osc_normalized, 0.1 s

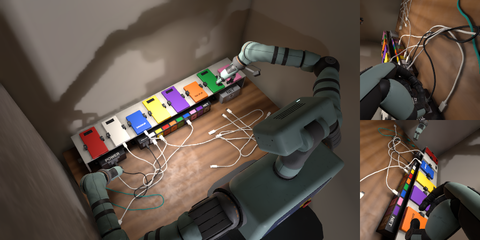R 497 -223 1044, 9 -3 -100, 26 97 0, 10, tips 15 24 90, 14 55 91, 5 37 63. L 459 377 883, 43 2 -90, -4 100 1, 0, tips 14 -35 90, 17 -42 90, 5 -36 60. Base. Camera -86 446 2074, 44 -32 -84, -56 -83 2

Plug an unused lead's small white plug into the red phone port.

[0.000, 0.000, 0.000, 0.000, 0.000, 0.000, 0.76, 0.000, 0.000, 0.000, 0.000, 0.000, 0.000, 0.000, 0.000, 0.000, 0.000, -0.040, -0.074, -0.012, 0.037, -0.118, 0.84, -0.001, 0.009, 0.000, -0.003, -0.022, 0.000, 0.000, 0.000, 0.000, 0.000, 0.000, 0.000]
